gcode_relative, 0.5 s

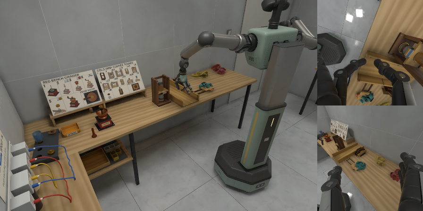R 522 -340 568, 51 79 -35, 85 -52 6, 126, tips 0 -75 145, 23 74 147, 0 74 147, -23 74 147. L 282 608 237, 13 4 -99, 84 53 13, 16, tips 0 18 145, 23 -103 129, 0 -16 146, -23 -102 129. Base. Camera -1095 1251 997, 81 -26 -52, -32 -95 -3

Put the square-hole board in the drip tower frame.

T1 G91 G1 X-0.3 Y-0.7 Z0.0
T2 G91 G1 X52.5 Y-114.9 Z-34.6 A-5.3 B-20.5 C16.2 S27.7
T2 M100 (thumb) 0.0 5.9 0.1
T2 M100 (middle) 0.0 -5.7 0.0
